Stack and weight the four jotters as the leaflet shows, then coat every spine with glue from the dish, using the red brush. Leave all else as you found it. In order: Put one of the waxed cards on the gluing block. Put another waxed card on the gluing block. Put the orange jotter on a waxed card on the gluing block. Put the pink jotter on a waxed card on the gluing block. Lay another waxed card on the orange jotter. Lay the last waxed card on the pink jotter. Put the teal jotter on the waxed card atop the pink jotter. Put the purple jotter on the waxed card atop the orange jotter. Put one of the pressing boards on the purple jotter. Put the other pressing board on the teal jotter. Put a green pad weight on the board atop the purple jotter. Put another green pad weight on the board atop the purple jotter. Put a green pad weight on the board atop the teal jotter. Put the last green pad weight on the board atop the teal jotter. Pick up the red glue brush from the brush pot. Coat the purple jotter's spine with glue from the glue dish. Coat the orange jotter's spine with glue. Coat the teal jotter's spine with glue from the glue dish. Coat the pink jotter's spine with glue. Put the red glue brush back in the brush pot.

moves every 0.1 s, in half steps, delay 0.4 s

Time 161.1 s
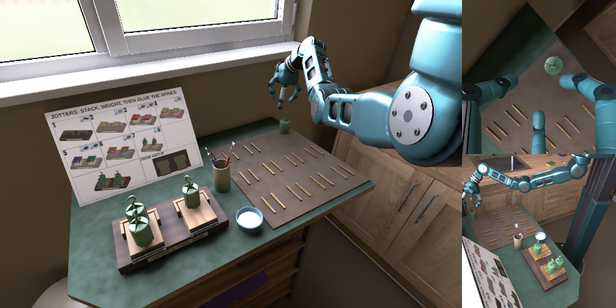C536 R548593478497597524568520430064t500460652i535520652m465520652e560559388

R500500500
R500502500
R500510500e500510500
R498526500e500526500
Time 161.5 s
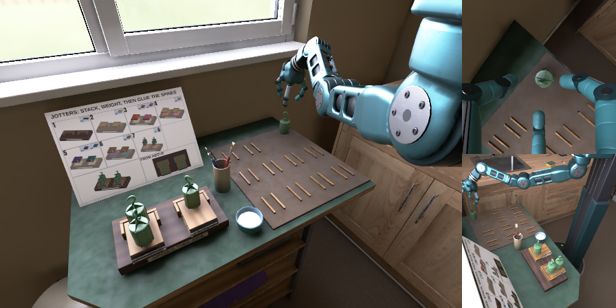C536 R554593482499597526562521425064t500460652i535520652m465520652e562555389

R498538500e500538500
R500534500e500536500
R500520500e500522500
R500508500e500508502
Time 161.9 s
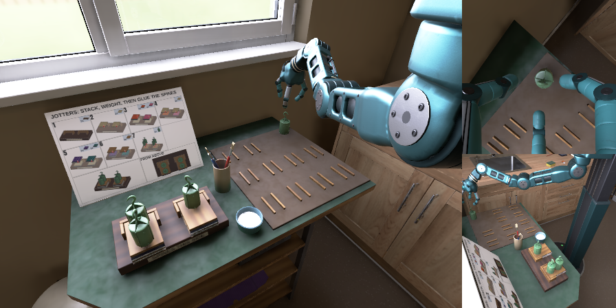C536 R554595482499596526562521425064t500460652i535520652m465520652e562556389

hold
hold
R500500500
hold
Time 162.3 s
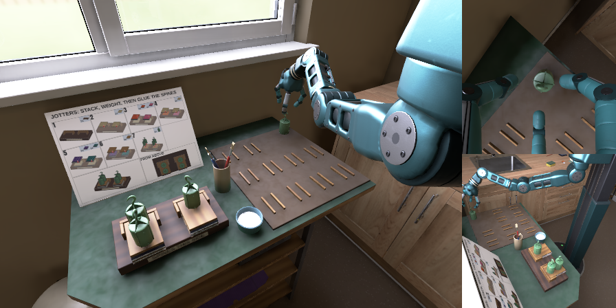C536 R554601482499597526562521425064t500460652i535520652m465520652e562563389

R502508500
R502522498500502500500
R504542497
R502558500
R502568500
R502570498
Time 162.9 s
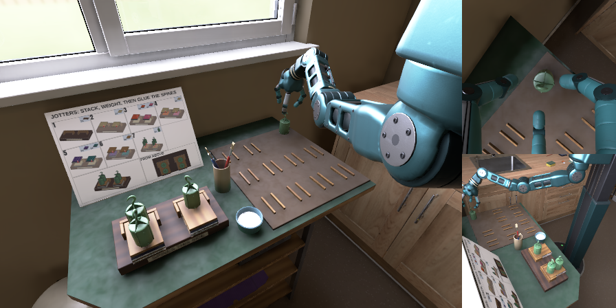C536 R554601482499596526563521425064t500460652i535520652m465520652e562563389

R500558498
R500544500
R500524500500500500500
R500510500
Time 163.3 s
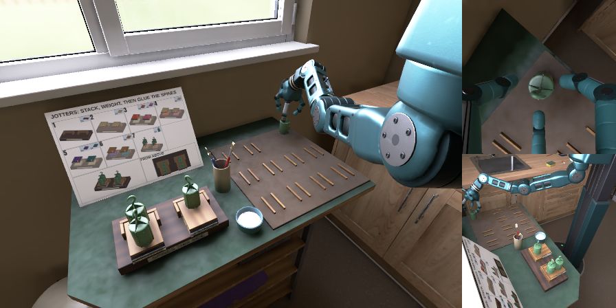C536 R554612482499597526562521424064t500460652i535520652m465520652e562567388

hold
hold
Rt500506500i495497500m505497500
Rt500511500i491495500m510494500
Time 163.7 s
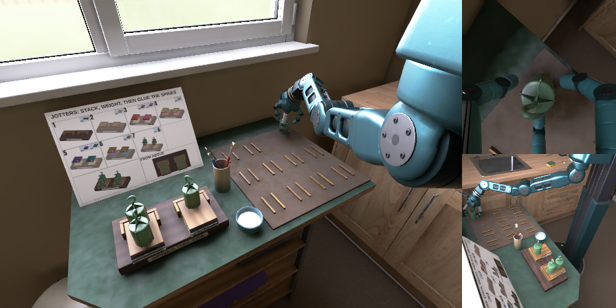C536 R554622482499597526562521424064t500460652i535520652m465520652e562568388

Rt500512500i490494500m510494500
Rt500511500i490494500m510494500
Rt500502499i497499499m503498499
Rt500509496i491495496m511493495
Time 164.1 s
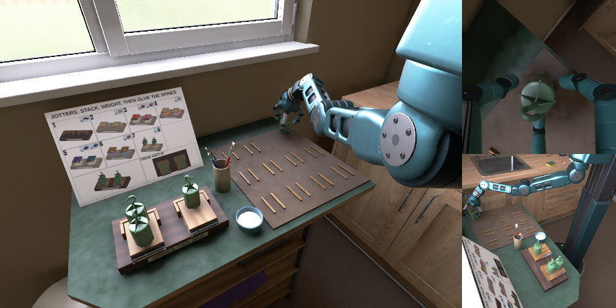C536 R554622482499597526562521424058t500463653i533519652m468519652e562568388

Rt500516493i483490491m520489490
Rt500515494i485491493m517490492
Rt500516493i484491492m518489491
Rt500518493i482489491m520488490
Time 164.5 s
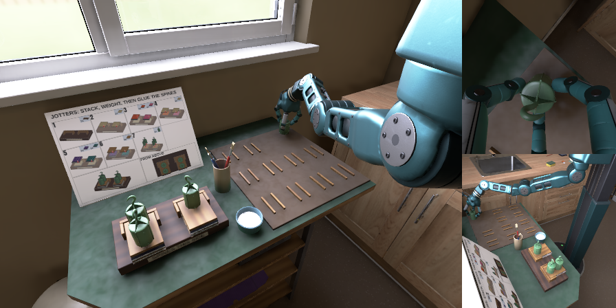C536 R554622482499597526562521424043t500470653i525515652m474515653e562568388

Rt500519492i481489490m521487489
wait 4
R498496500
hold
hold
hold
R500496500
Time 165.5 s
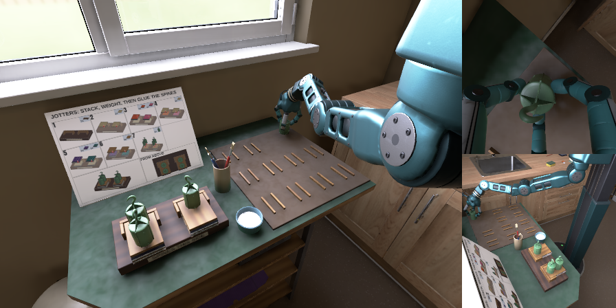C536 R554622482499597526562521424039t500471652i523513651m476514651e562568388

R500490500i482488491m520487489
R500480500i482488491m520487489e500482500
R500468500i482488491m520486489e500468500
R500456500i482488491m520486489e500456500
R500446498i482488491m520486489e500456500
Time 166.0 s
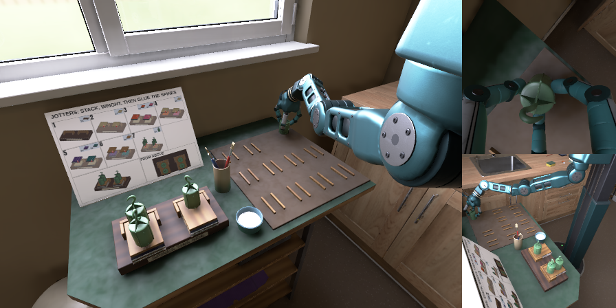C536 R554622482499597526562521424039t500471652i523513651m476514651e562568388

R500436498i482488491m520486489e500456500
R500436498i482488491m520486489e500456500
R502446498i482488491m520486489e500454500
R500450498i482488491m520486489e500452500
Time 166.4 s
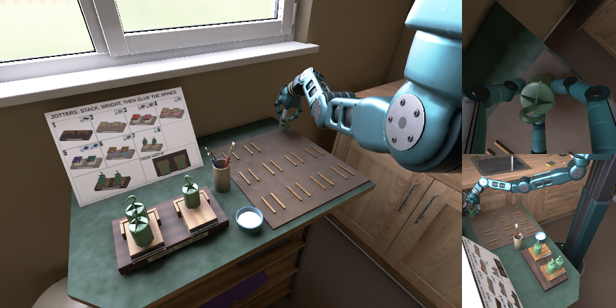C536 R554616482499597526562521424039t500471652i523513651m476514651e562563388

R500450500i482488491m520486489e500452502
R500452500i482488491m520486489e498454500
R500454498i482488491m520486489e500456500
R500450498i483488491m520486489e500454500
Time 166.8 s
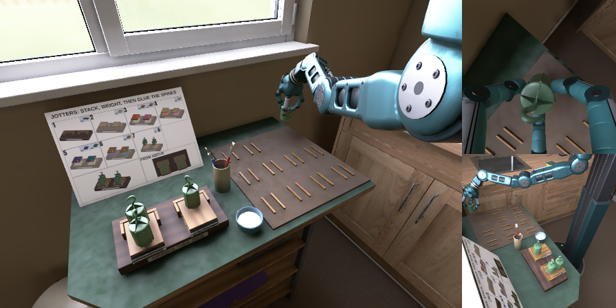C536 R554604482499597526562521424039t500471652i523513651m476514651e562553387

R500448498i483488491m520486489e500454500
R500448498i483487491m520485489e500452500
R500450498i483487491m520485489e500452500
R500450500i483487491m520485489e500452500
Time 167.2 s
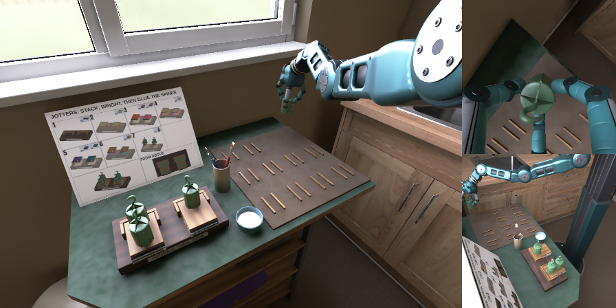C536 R554595482499597526562521424039t500471652i523513651m476514651e562544388

R500450500i483487491m519485489e500454500
R502452498i483487491m519485489e500456500
R502450498i483487491m519485489e500454500
R500454498i483487491m519485489e500452500
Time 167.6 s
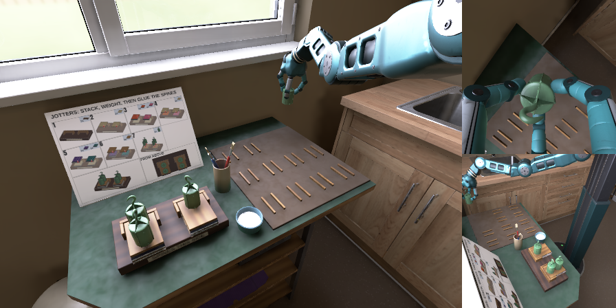C536 R554585482499597526562521424039t500471652i523513651m476514651e562534388

R500462498i483487491m519485489e498454500
R500474498i483487491m519485489e498470502
Ri483487491m519485489
Ri483487491m519485489
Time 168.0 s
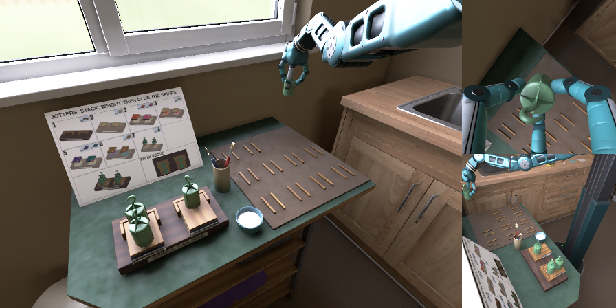C536 R554575482499597526562521424039t500471652i523513651m476514651e562524388

Ri483487491m519485489
Ri483487491m519484489
Ri483487491m519484489
Ri483487491m519484489
